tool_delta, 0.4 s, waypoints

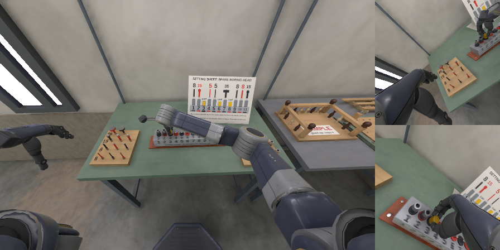R -96 510 454, 0 100 0, -5 0 100, 13, tips 15 32 124, 24 59 125, 5 61 125, -10 43 56, -22 42 51. L -437 361 233, 0 100 0, 0 0 -100, 96, tips 15 12 123, 21 -106 124, 4 -106 125, -13 -107 122, -28 -104 102. Base. Head 0 46. Camera 615, 0 72 70, 100 0 0

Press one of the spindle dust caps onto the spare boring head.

R500500516501500500487t500515495i499494498m500493497r499500500l500500500 L500500500500500500500 B500500500 E497502
